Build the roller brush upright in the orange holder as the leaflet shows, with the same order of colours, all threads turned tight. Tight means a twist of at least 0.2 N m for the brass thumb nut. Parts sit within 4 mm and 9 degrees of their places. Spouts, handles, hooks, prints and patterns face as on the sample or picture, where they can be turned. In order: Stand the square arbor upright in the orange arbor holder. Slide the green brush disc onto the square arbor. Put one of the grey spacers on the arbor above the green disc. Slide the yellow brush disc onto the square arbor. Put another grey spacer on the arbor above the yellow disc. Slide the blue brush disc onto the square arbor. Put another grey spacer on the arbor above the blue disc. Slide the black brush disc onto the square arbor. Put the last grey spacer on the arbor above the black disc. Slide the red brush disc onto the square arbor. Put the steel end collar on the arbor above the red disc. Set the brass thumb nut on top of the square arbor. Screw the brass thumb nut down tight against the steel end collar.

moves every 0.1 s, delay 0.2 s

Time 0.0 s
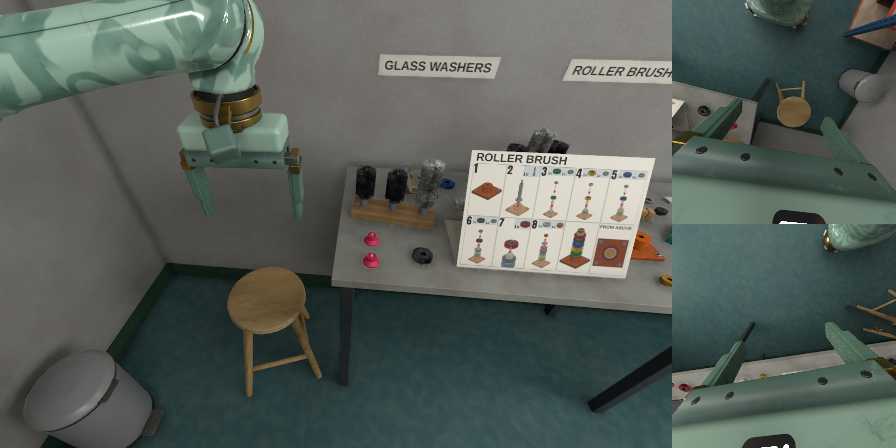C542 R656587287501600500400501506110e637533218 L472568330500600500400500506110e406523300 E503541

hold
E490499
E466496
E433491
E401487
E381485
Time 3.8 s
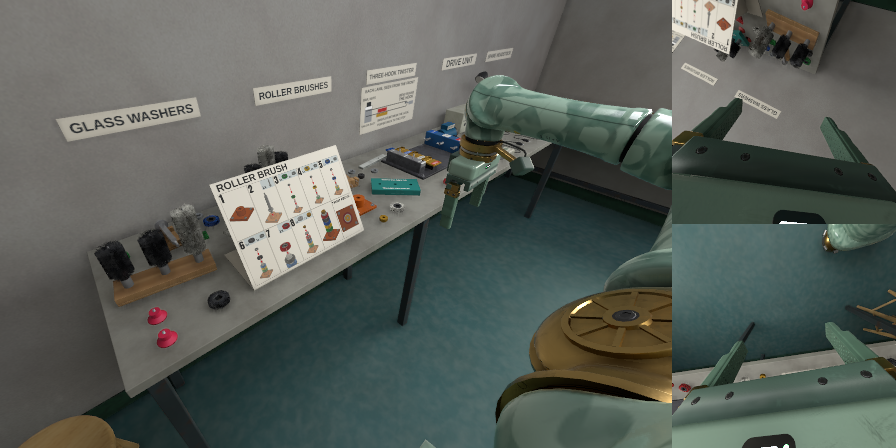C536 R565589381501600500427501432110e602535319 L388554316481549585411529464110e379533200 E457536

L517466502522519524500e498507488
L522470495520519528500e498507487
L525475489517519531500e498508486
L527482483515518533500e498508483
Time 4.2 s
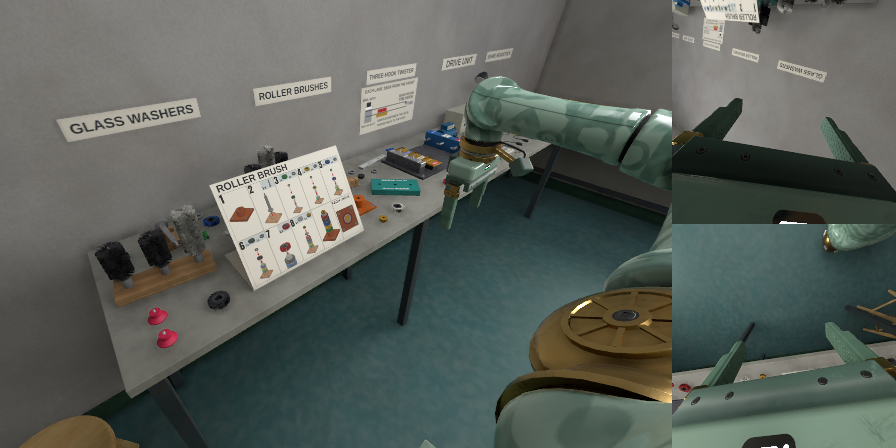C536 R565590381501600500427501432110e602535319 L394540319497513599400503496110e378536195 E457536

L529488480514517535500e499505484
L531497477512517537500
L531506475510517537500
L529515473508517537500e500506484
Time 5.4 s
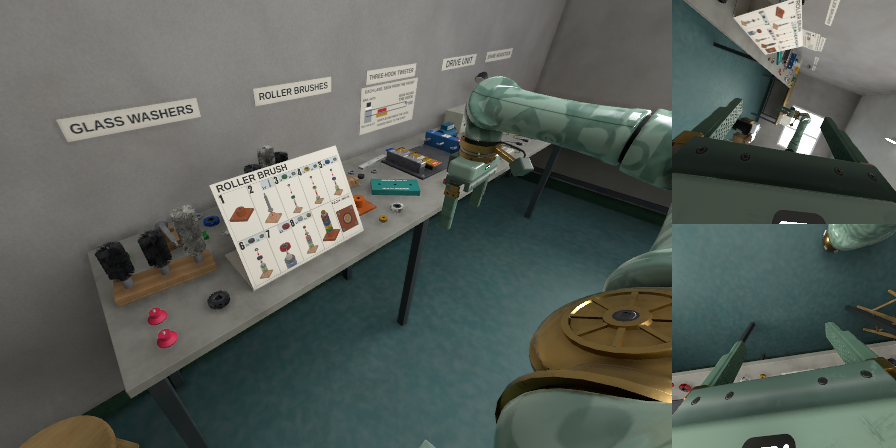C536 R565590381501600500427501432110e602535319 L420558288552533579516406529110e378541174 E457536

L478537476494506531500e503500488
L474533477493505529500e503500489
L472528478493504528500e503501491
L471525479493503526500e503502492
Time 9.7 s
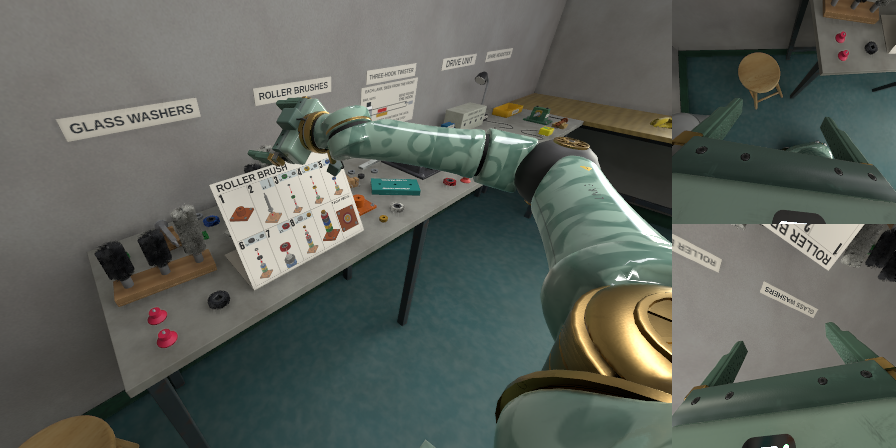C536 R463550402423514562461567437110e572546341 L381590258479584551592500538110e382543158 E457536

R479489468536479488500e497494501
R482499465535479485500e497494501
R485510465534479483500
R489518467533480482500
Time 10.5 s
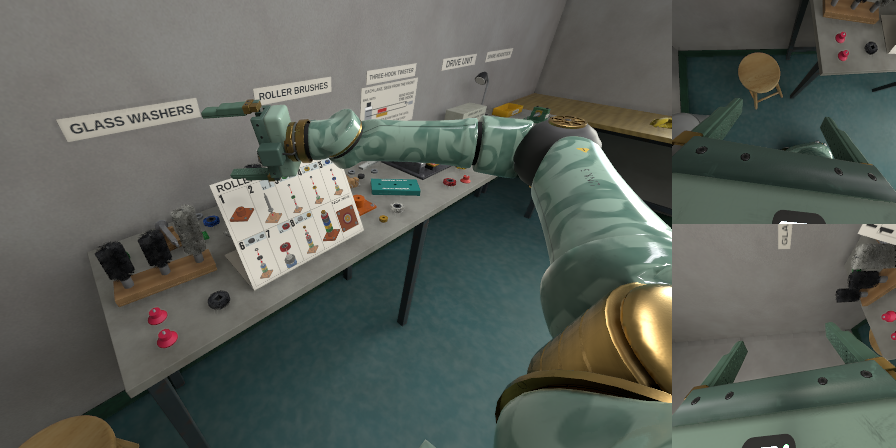C536 R449553375402515513518595523110e570540342 L381590258479584551592499538110e382544158 E457536

R514539494525487476500
R518538500522488477500
R521534505520490478500
R524531509519492478500e500494500
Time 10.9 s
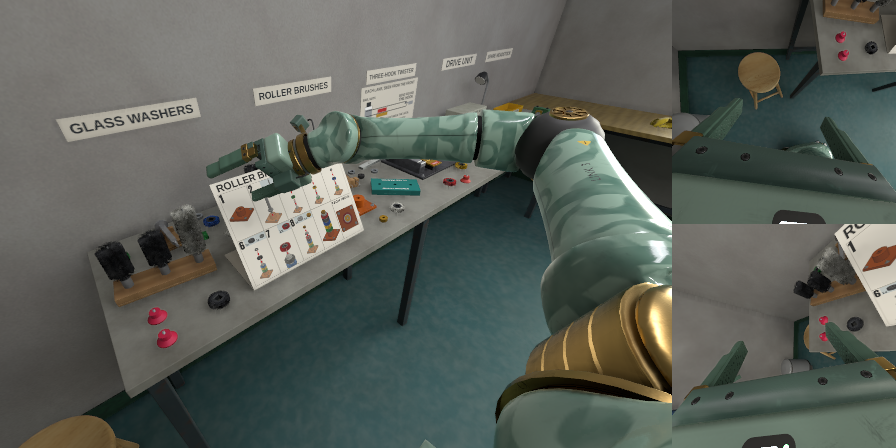C536 R456572372413549504540564566110e570536342 L381590258479584551592499538110e382544158 E457536

R524526512518493479500e499496500
R524522514516494481500e499496500
R523518515514496483500e498495500
R522515514512497485500e499497500
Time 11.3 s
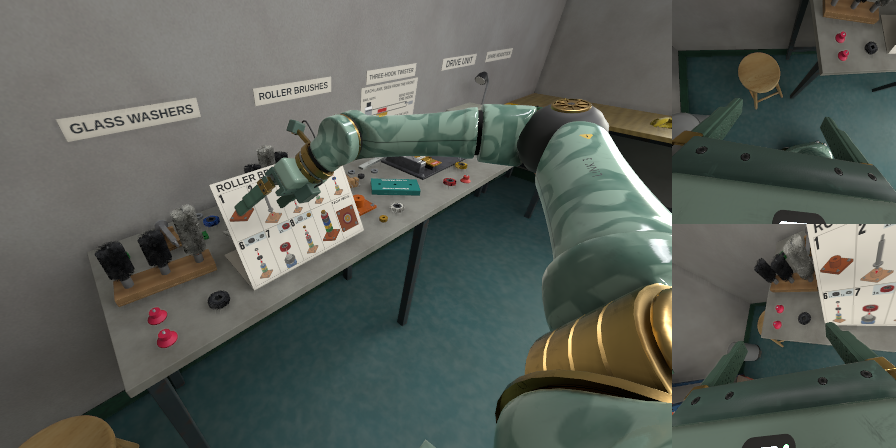C536 R465583376429570510546534582110e569534342 L381590258479584551592500538110e382544158 E457536

R519511513510498487500
R517507512508499489500
R513505509506499491500
R510504506505499493500
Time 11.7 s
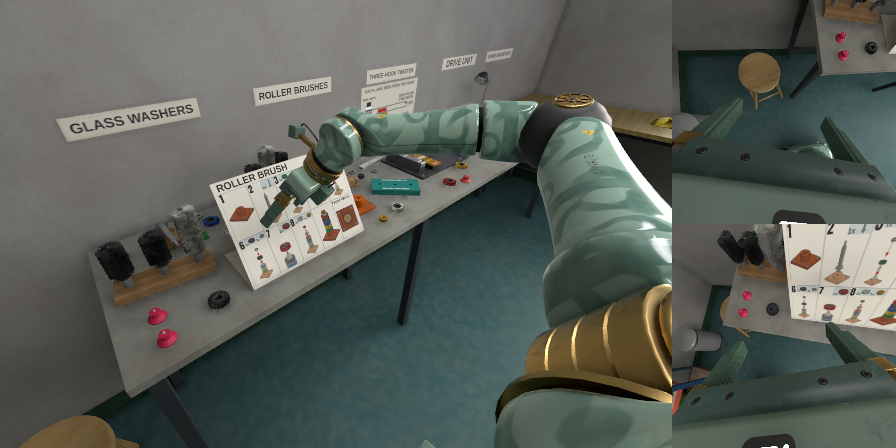C536 R474589382444581520546510588110e569533341 L381590258479584551592500538110e382544158 E457536

R506501504503500496500
R503500502
R501500500
hold
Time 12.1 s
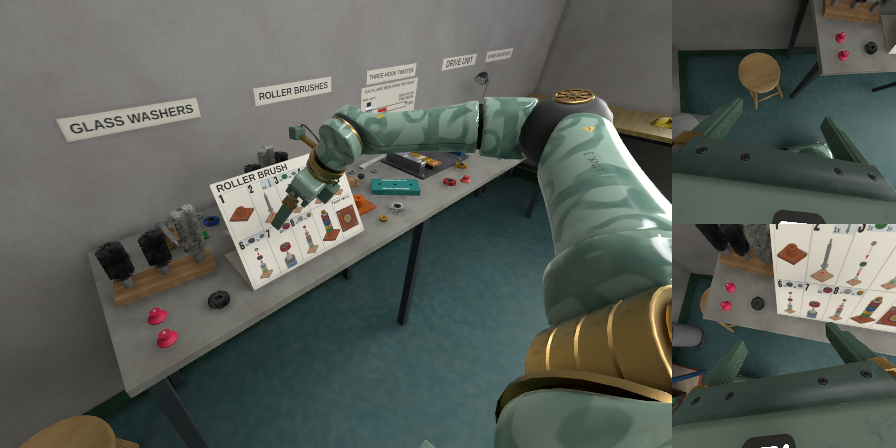C536 R478590385451584525546500589110e569532341 L381590258479584551592499538110e382544158 E457536

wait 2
E510502
E534508
E568516
E599524
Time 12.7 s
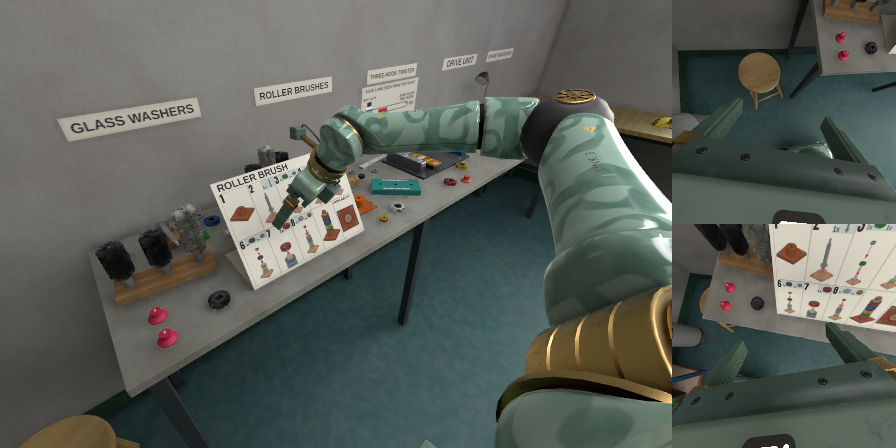C536 R479590385452584525547500588110e570532341 L381590259480584551593499538110e382543159 E458536

E618529
E619529
E603525
E572517
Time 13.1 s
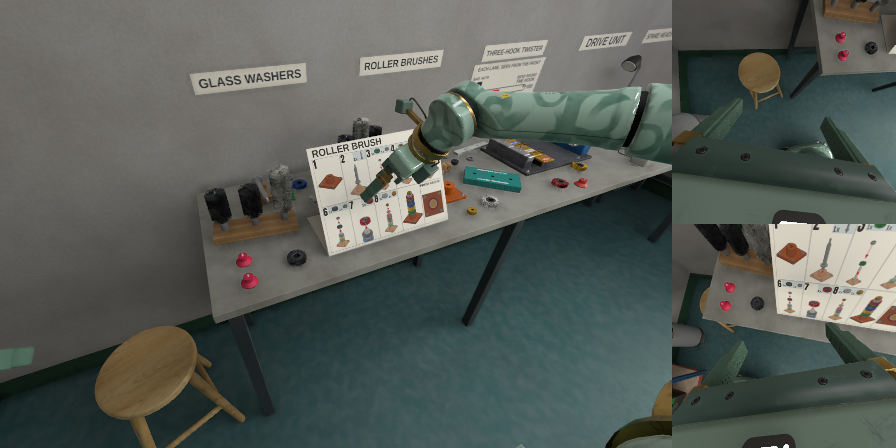C541 R536588382463584541575501566110e605530309 L400588299499584555600500503110e365542205 E478541

hold
hold
hold
hold
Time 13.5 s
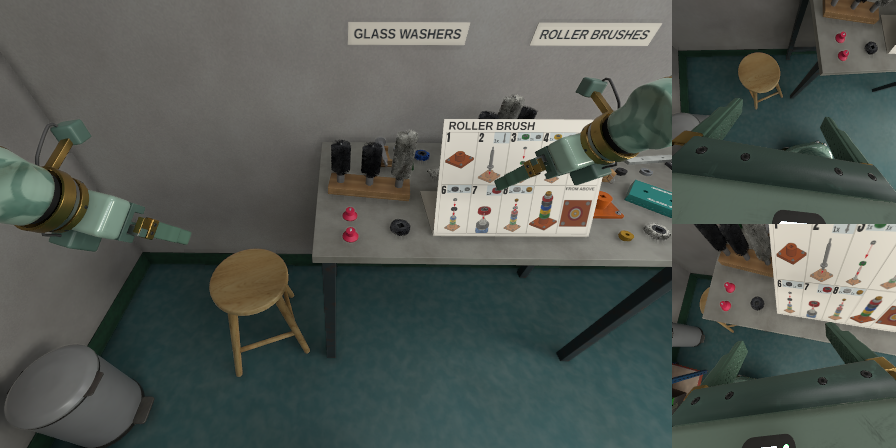C546 R589586360480584551594501535110e628528267 L432586331519584551594499467110e366540256 E499546

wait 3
L500499500
R500499500e501503499 Le500502501
R500498499e501506499 L500498499e500505501
Re502509498 Le499508500
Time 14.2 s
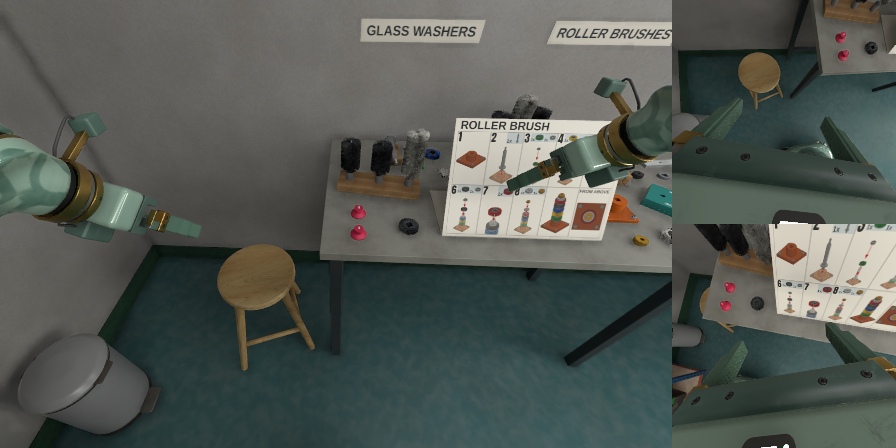C546 R591586358481584551594501533110e628528265 L434585332520584551594500465110e366540258 E500546

Re502511499 Le499510502
Re502513499 Le499512502
R500499500e502514499 Le499514503
Re502515500 Le499514504
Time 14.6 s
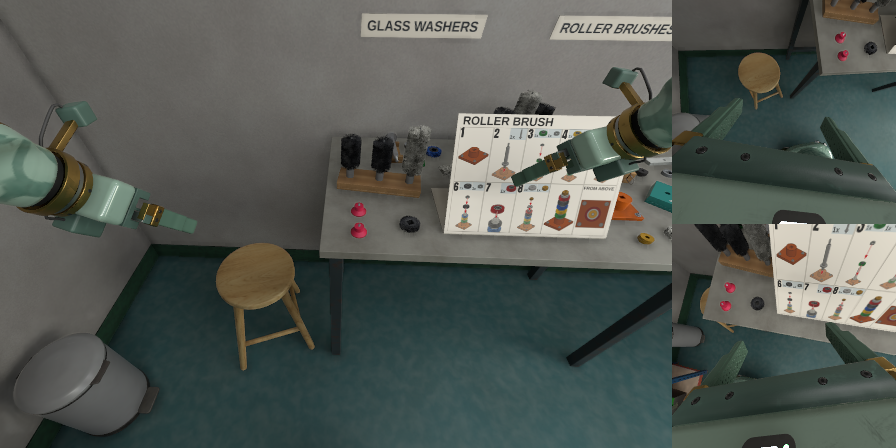C546 R591581357481584551594501533110e629527263 L434581330519584551594500465110e366538257 E500546

Re502517500 Le500516504
Re502514500 Le499514504
Re501514501 L501500499e500513504
R500500499e501515501 Le500513505
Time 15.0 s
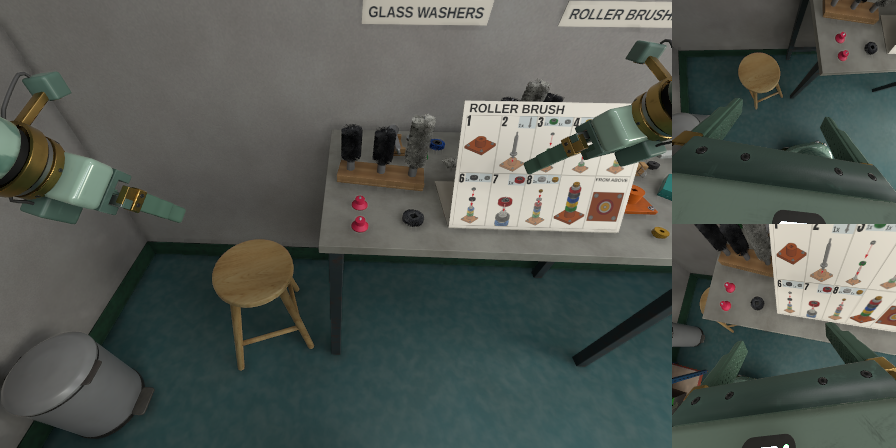C546 R591573354481584551594501533110e630525259 L434572327519584551594500465110e366536255 E500546

Re501513501 L500500500e500512504
R500501500e501510501 Le499509503
Re500506501 L500500499e500506502
L500501499
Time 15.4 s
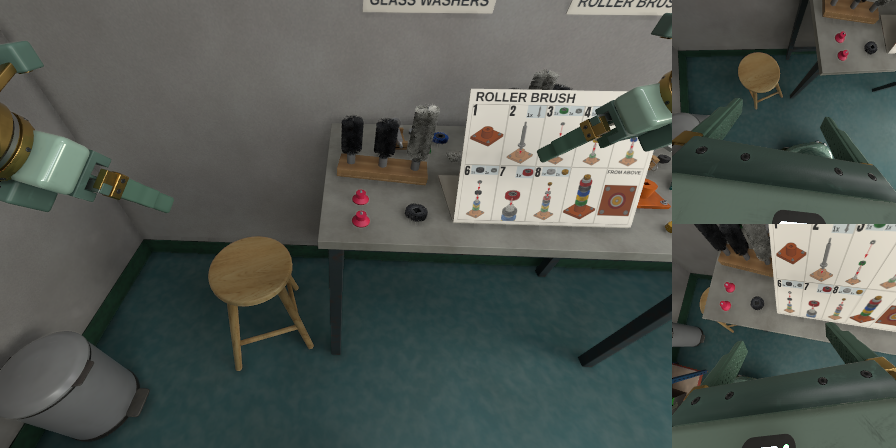C546 R591564350481584551594501533110e630524256 L434564324519584551594500465110e366534254 E500546

hold
hold
hold
hold
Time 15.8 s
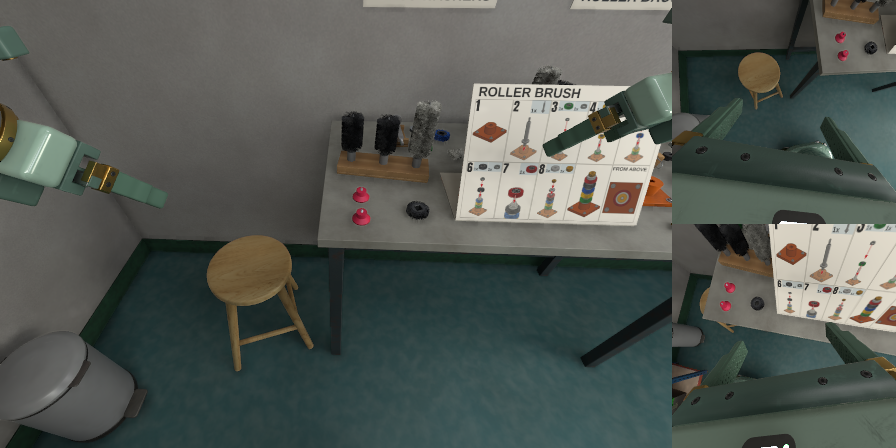C546 R591563350481584551594501533110e630522256 L434562323519584551594500465110e366533253 E500546

R491503501498501499494 L505506507501502500500
R480507502496504499483 L511513514502503499495
R469511504494506499500 L516522523502504499500
R461513505493508498488 L519527529503506499496
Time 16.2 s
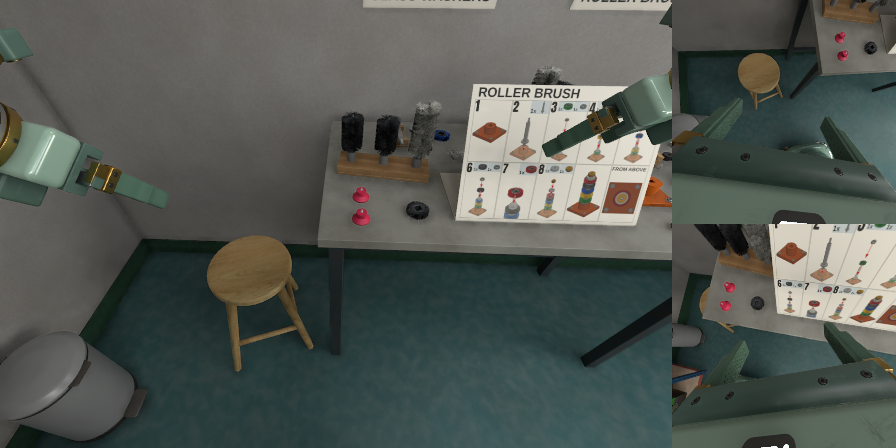C546 R588564350483585550595501532093e628521259 L435564325520583552593500463108e366534256 E500546

R456514505492509498500 L522529532503507498500
R454515505491509499488 L523530532503506498497
R455514505492509499500 L523530532504506498500
R456514505492509498489 L524530532504507498496
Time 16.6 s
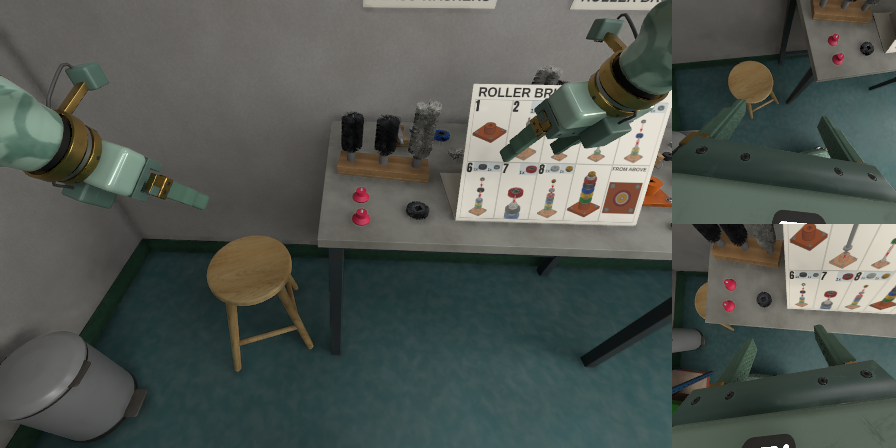C546 R574569352490590543598501521081e621517269 L443574336526581552590499456101e370537264 E500546

R456514504492509498500 L523530532504507498500
R459513504492508499495e460496529 L523530532504507498497
R469509503494506500500e470497519 L523529532504506498500
R480506501496504500500 L523529532504506498497
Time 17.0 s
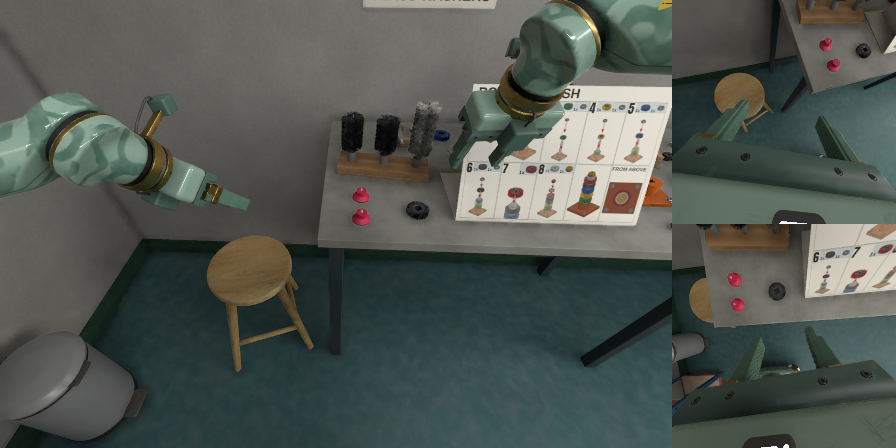C546 R555575354498595532600500507058e605513285 L453588350533578553585499448094e378544276 E500546

R490503500 L524529532504507498500
L524529532504507498496
R500499500500500500500 L523528532504506499500
R500499500 L521526530503506499500
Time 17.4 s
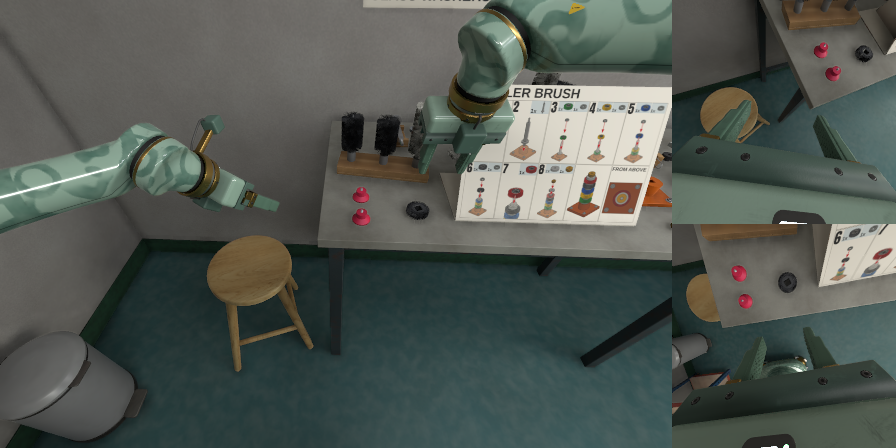C546 R545578356500597526600499501053e595513291 L464601364541575553579499439088e388552285 E500546

L516520522503504499500
L510513514502503499500
L505506508
hold
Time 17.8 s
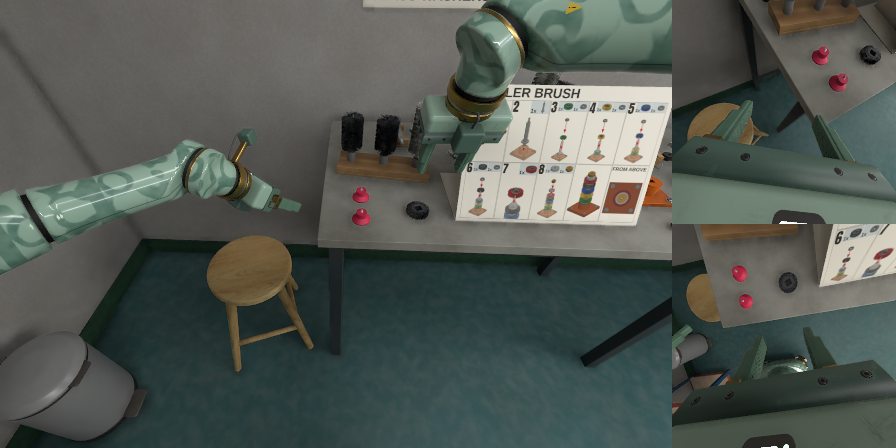C546 R545578356500597526600499500053e595513291 L473613376547572552574500433084e401560292 E500546

L501500501501500500500
hold
hold
hold
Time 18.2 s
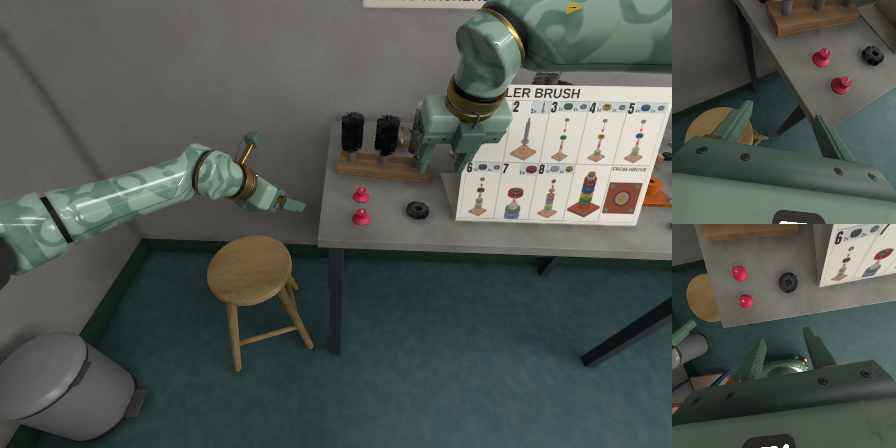C546 R545578356500597526600499501053e595513291 L474614378548571552573500432084e404561293 E500546

hold
hold
R500499499 L499499499
hold
L500499499
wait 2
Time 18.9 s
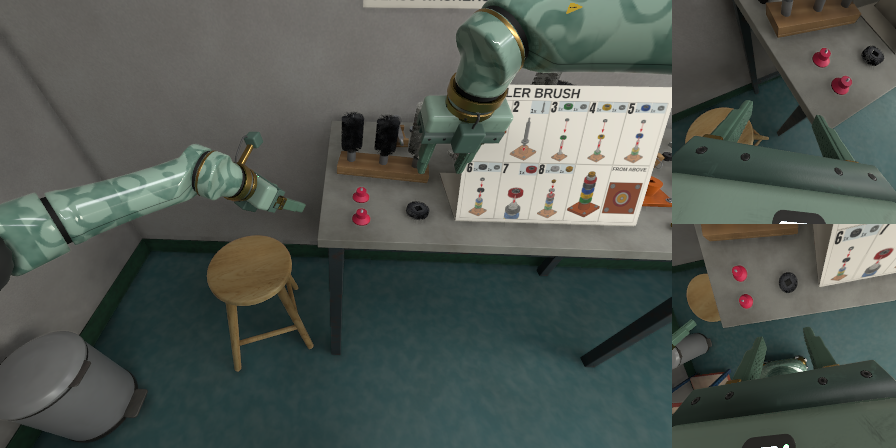C546 R545578356500597526600499501053e595513291 L474614378548571552573501432084e404561293 E500546

L500499499
hold
B502500500
B504501500
B505502500
B505502499
B507502499
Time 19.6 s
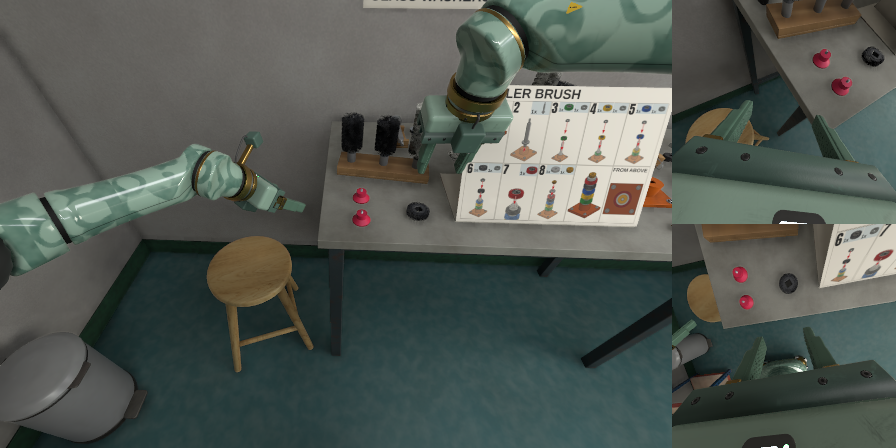C546 R545578356500597526600500501053e595513291 L474614378548571552573501432084e403561293 E500546

B508502499
B509502500
R500500499 B511502500
B512503499
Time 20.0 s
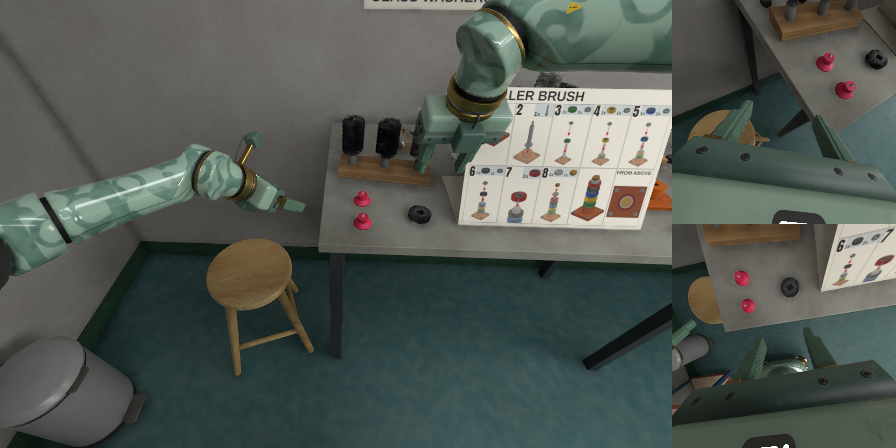C546 R545578356500597526600499501053e595513291 L474614378548571552573501432084e403561293 E500546

B513504499
B514504499
B515504499
B516504499
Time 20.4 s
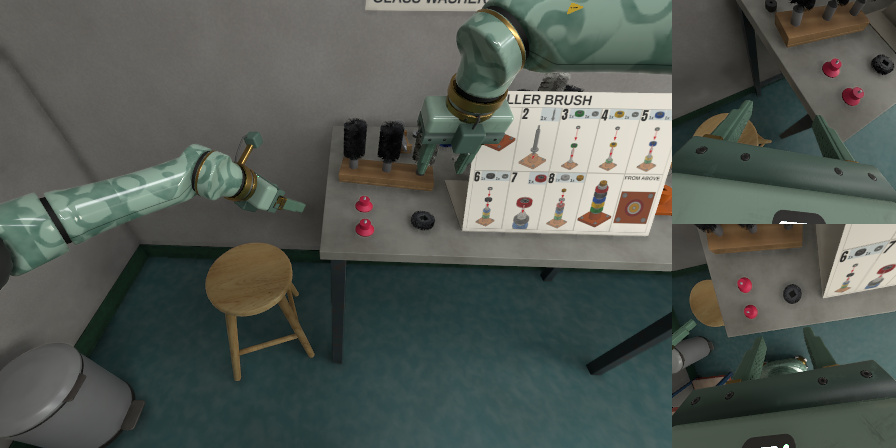C546 R545578355500597526600499501053e595513290 L474614378548571552573501432084e404561292 E500546

B517504499
B518505498
B519505498
B519505499
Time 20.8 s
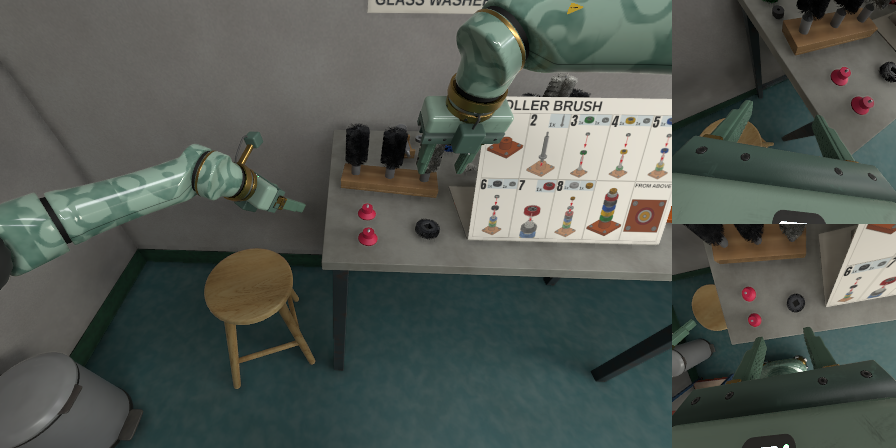C546 R545578355500597526600499501053e595513290 L474614378548571552573501432084e404561292 E500546

B520505499
B521506498
B522506498
B522506499
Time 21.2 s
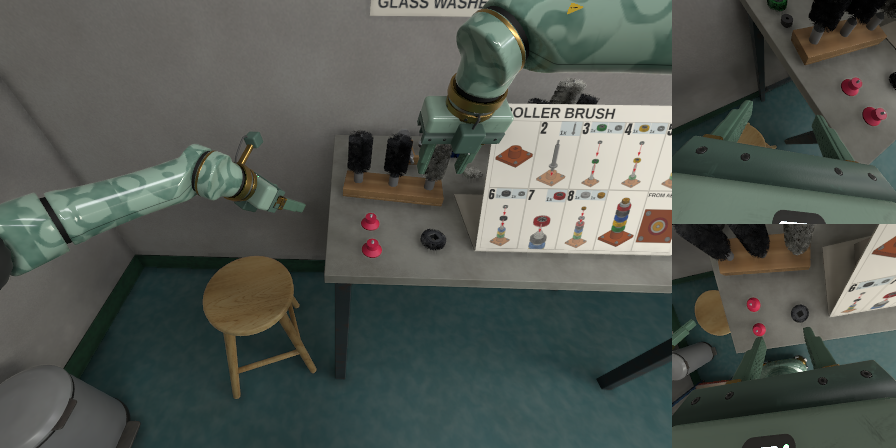C546 R545578356500597526600499501053e595513290 L474614378548571552573501432084e404561292 E500546

B522506499
B523506498
B523506498
B523506498
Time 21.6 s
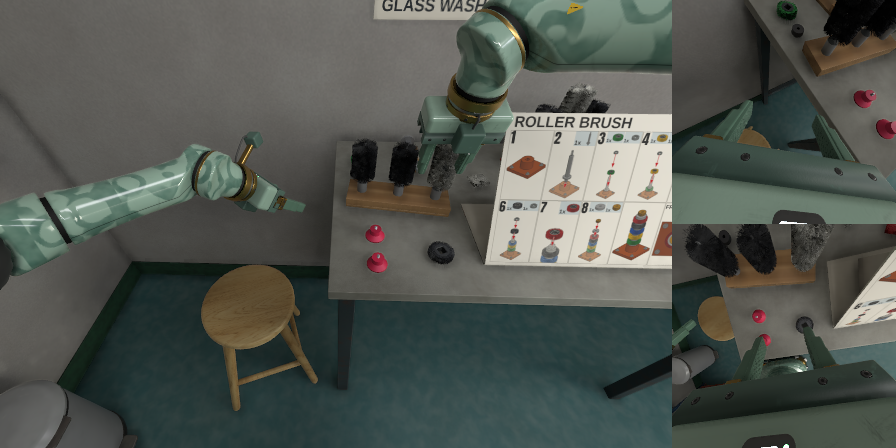C546 R545578355500597526600499501053e595513290 L474614378548571552573501432084e404561292 E500546

B524506498
B524506499
B524506499
B524506498
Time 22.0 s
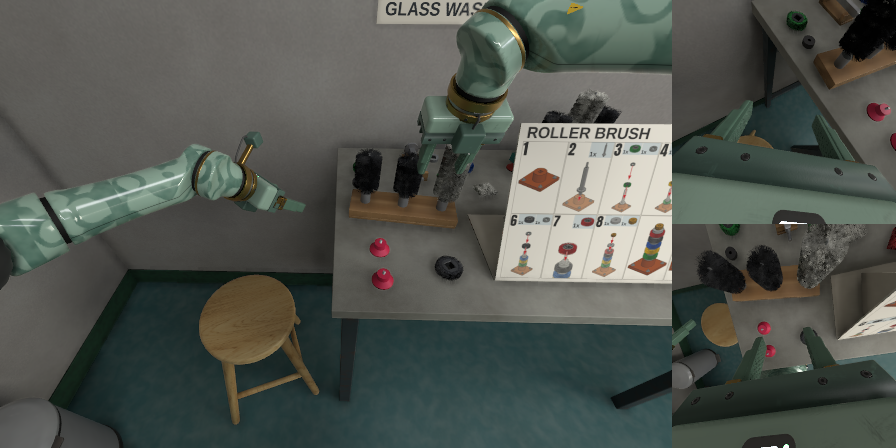C546 R545578356500597526600499501053e595513290 L474614378548571552573501432084e404561292 E500546

B524506498
B523506498
B523506498
B523506499
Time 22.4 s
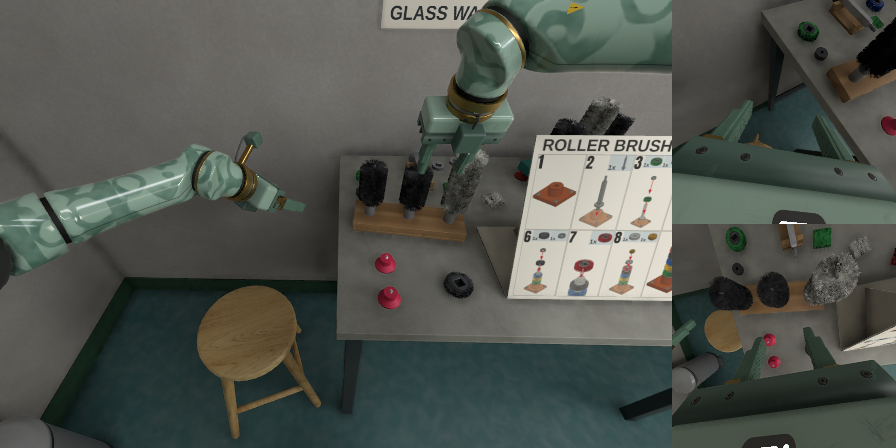C546 R545578355500597526600499501053e595513290 L474614378548571552573501432084e404561292 E500546

B523506499
B522506498
B521506498
B521506499
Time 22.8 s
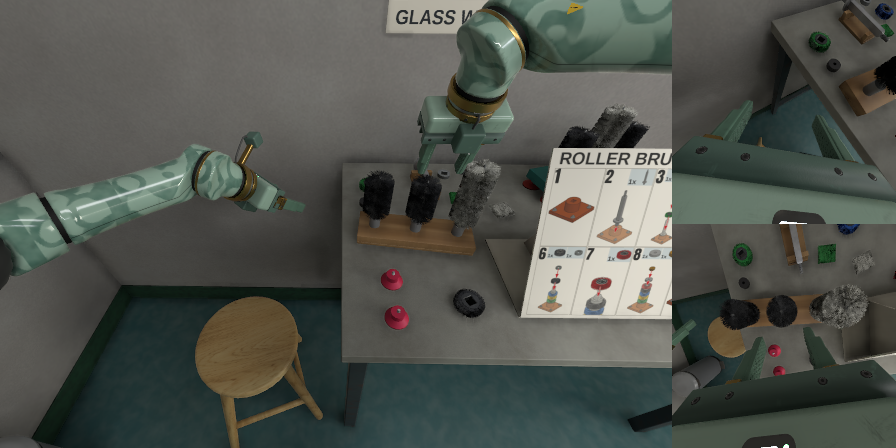C546 R545578355500597526600499501053e595513290 L474614378548571552573501432084e404561292 E500546

B521505499
B520505498
B519505498
B518505499
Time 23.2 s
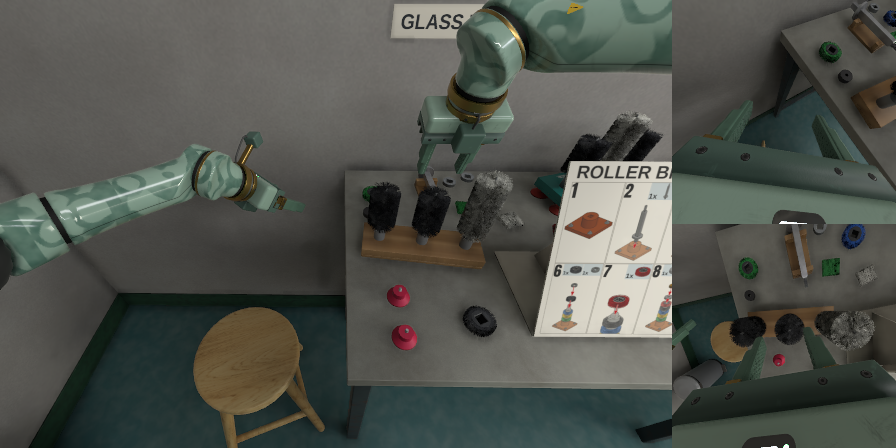C546 R545578355500597526600499501053e595513290 L474614378548571552573501432084e404561292 E500546

B517504499
B516504499
B515504499
B514504499
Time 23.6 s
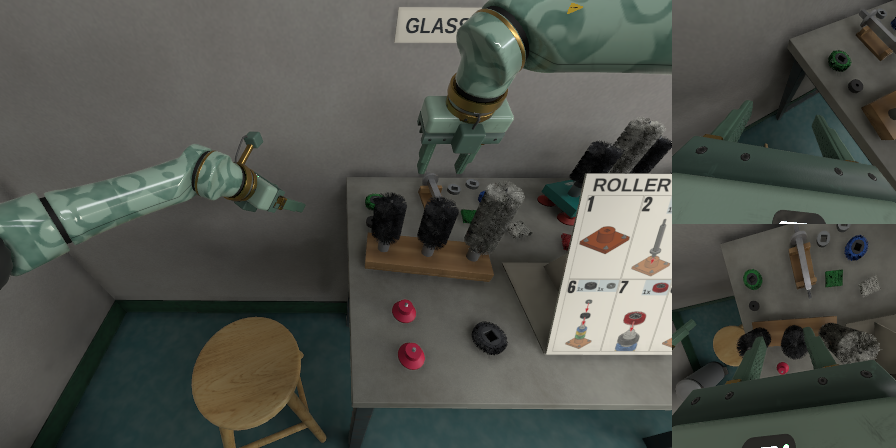C546 R545578355500597526600499501053e595513290 L474614378548571552573501432084e404561292 E500546

B513504499
B512503499
B511503499
B510502499
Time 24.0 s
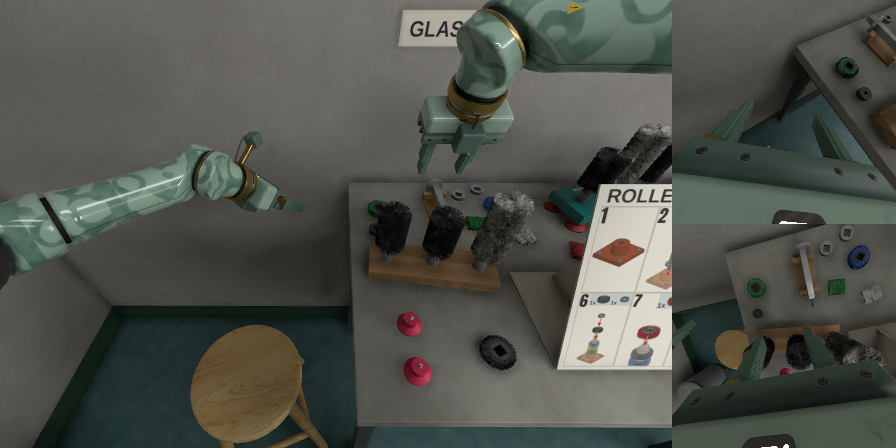C546 R545578355500597526600499501053e595513290 L474614378548571552573501432084e404561292 E500546

B508502499
B507502500
B506502500
B505501500
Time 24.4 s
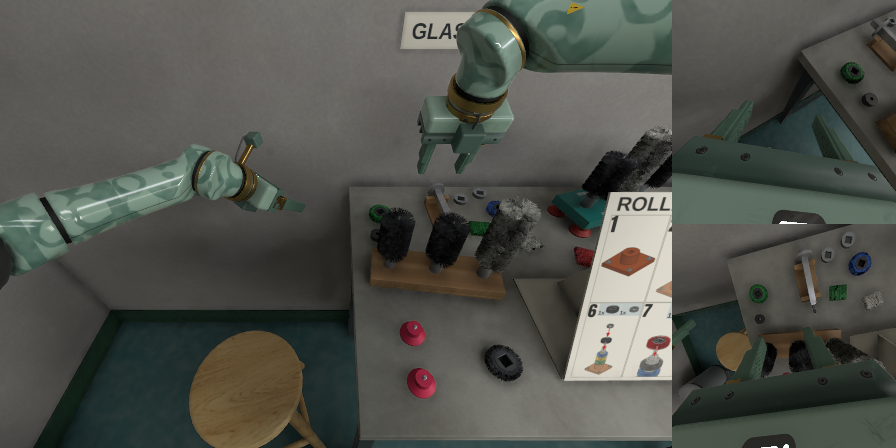C546 R545578355500597526600499501053e595513291 L474614378548571552573501432084e403561293 E500546

B503501500
B502501500
hold
hold
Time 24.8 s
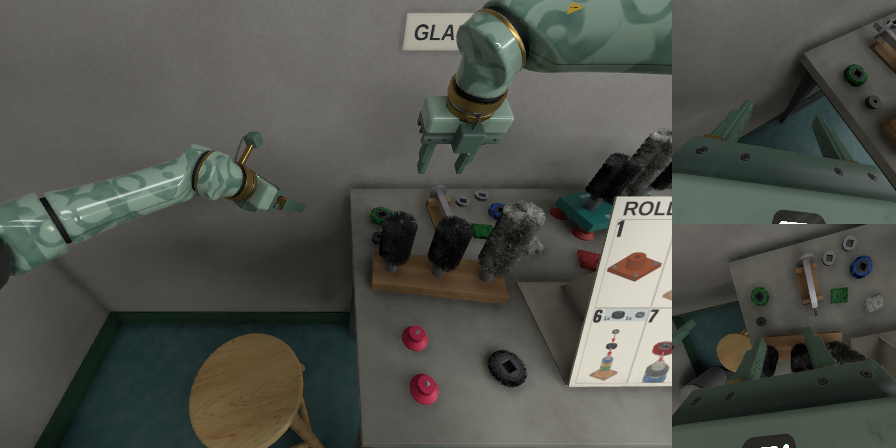C546 R545578355500597526600499501053e595513291 L474614378548571552573501432084e403561293 E500546

hold
hold
R505508506 L492499501500499500500
R511518514500499500500 L484500502500497500500
R517528522 L482500502500497500500
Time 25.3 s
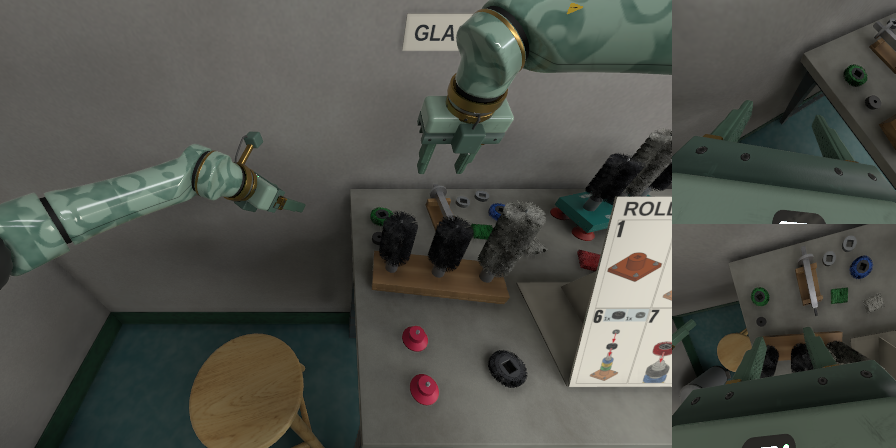C546 R545578356500597526600500501053e595514292 L474614378548571552573501432084e403561293 E500546

R521534528500499500500 L485500502500497499500
R523537530501499500500 L491499501
R523538530501498500500 L496500501
R523538530 L499499500
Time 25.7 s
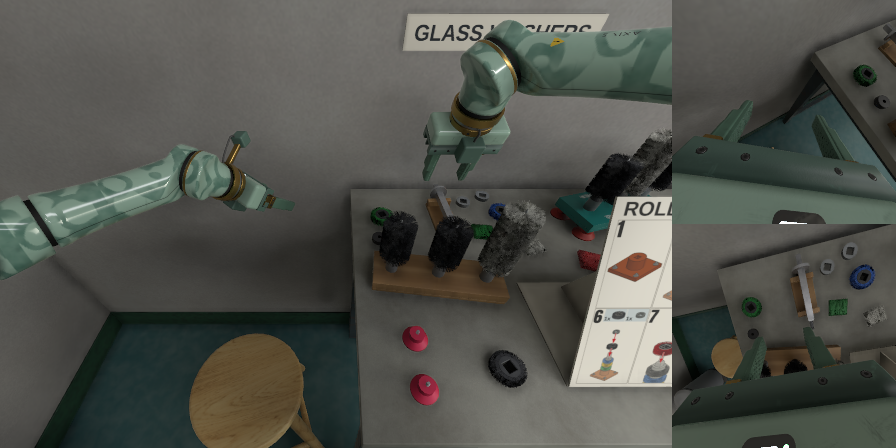C546 R552590364500597525600500502053e594521294 L467614379546571554576500435084e400561291 E500546

R522536529501499500500
R517527522
R511518515501499500500
R505509508
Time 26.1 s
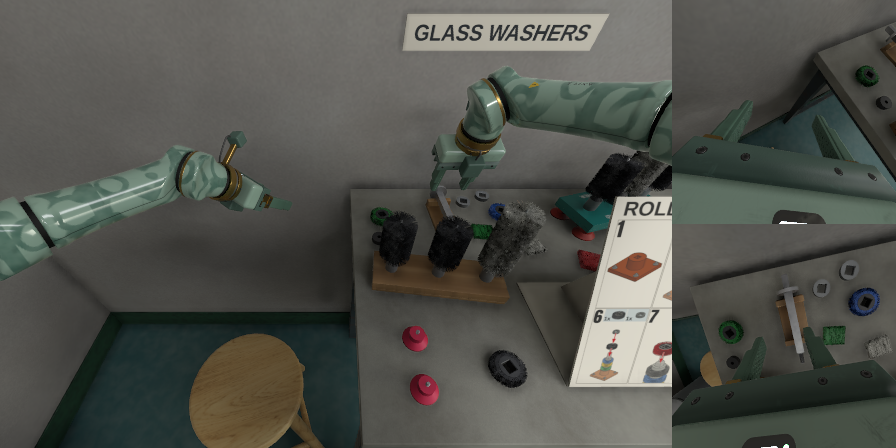C546 R561606377499597525600500504053e589534299 L466614379546571554576500435084e400561291 E500546

R502503503
hold
hold
hold
